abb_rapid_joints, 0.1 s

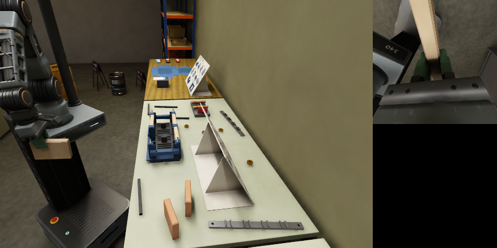R joints 39 0 143 9 39 -90, 279 -148 221, 4 10 -99, 70 -71 -5, 22. Torso joints 579. Base. Camera 1076 -364 682, -47 72 -51, 83 55 2
MoveAbsJ [38.5,0.4,142.6,9.4,39.4,-90.2], vmax, fine, tool0;
g_MoveTo 21.7;
Set_torso [578.8];
Set_base [0.0,0.0,0.0];

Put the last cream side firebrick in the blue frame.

MoveAbsJ [38.6,0.4,142.5,9.5,39.5,-90.4], vmax, fine, tool0;
g_MoveTo 0.2;
Set_base [-48.9,-2.5,6.5];
